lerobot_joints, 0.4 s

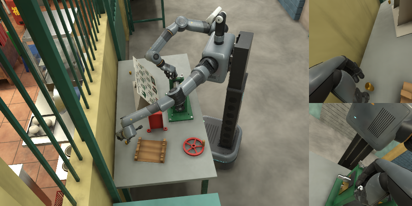R joints 109 11 -100 68 -31 92 54, 345 156 210, 0 -1 -100, -98 -22 0, 11, tips 15 33 123, 24 57 122, 6 65 125, -14 43 56. L joints 44 89 -73 49 153 -53 -74, 478 683 59, 1 1 -100, -93 36 -1, 34, tips 17 -21 123, 26 -72 125, 6 -72 125, -13 -40 66. Torso joints 642. Base. Camera -244 1540 1547, 33 -60 -73, -92 -39 -9
{"right_j1.pos": 109.1, "right_j2.pos": 10.6, "right_j3.pos": -99.8, "right_j4.pos": 67.9, "right_j5.pos": -31.4, "right_j6.pos": 91.8, "right_j7.pos": 53.7, "right_grip.pos": 12, "right_thumb_x.pos": 15.1, "right_thumb_y.pos": 33.4, "right_thumb_z.pos": 122.7, "right_index_x.pos": 24.4, "right_index_y.pos": 56.6, "right_index_z.pos": 122.4, "right_middle_x.pos": 5.6, "right_middle_y.pos": 65.5, "right_middle_z.pos": 124.7, "right_ring_x.pos": -13.5, "right_ring_y.pos": 42.6, "right_ring_z.pos": 56.5, "left_j1.pos": 43.6, "left_j2.pos": 89.5, "left_j3.pos": -72.6, "left_j4.pos": 49.4, "left_j5.pos": 153.0, "left_j6.pos": -52.6, "left_j7.pos": -74.5, "left_grip.pos": 35, "left_thumb_x.pos": 16.8, "left_thumb_y.pos": -21.4, "left_thumb_z.pos": 123.3, "left_index_x.pos": 25.8, "left_index_y.pos": -71.9, "left_index_z.pos": 124.6, "left_middle_x.pos": 5.6, "left_middle_y.pos": -72.0, "left_middle_z.pos": 124.8, "left_ring_x.pos": -13.1, "left_ring_y.pos": -40.2, "left_ring_z.pos": 66.4, "t1.pos": 641.9, "forward.pos": 0.0, "left.pos": 0.0, "turn_left.pos": 0.0}

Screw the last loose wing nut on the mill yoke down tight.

{"right_j1.pos": 108.0, "right_j2.pos": 13.7, "right_j3.pos": -99.7, "right_j4.pos": 70.9, "right_j5.pos": -29.7, "right_j6.pos": 86.2, "right_j7.pos": 61.0, "right_grip.pos": 0, "right_thumb_x.pos": 21.9, "right_thumb_y.pos": 46.4, "right_thumb_z.pos": 118.7, "right_index_x.pos": 24.4, "right_index_y.pos": 55.3, "right_index_z.pos": 121.8, "right_middle_x.pos": 5.6, "right_middle_y.pos": 55.2, "right_middle_z.pos": 120.8, "right_ring_x.pos": -13.4, "right_ring_y.pos": 42.4, "right_ring_z.pos": 56.7, "left_j1.pos": 43.6, "left_j2.pos": 89.1, "left_j3.pos": -72.5, "left_j4.pos": 48.8, "left_j5.pos": 152.9, "left_j6.pos": -52.9, "left_j7.pos": -74.6, "left_grip.pos": 36, "left_thumb_x.pos": 16.9, "left_thumb_y.pos": -21.3, "left_thumb_z.pos": 123.3, "left_index_x.pos": 25.7, "left_index_y.pos": -71.9, "left_index_z.pos": 124.6, "left_middle_x.pos": 5.6, "left_middle_y.pos": -72.8, "left_middle_z.pos": 124.3, "left_ring_x.pos": -13.2, "left_ring_y.pos": -39.7, "left_ring_z.pos": 66.5, "t1.pos": 642.0, "forward.pos": 0.0, "left.pos": 0.0, "turn_left.pos": 0.0}
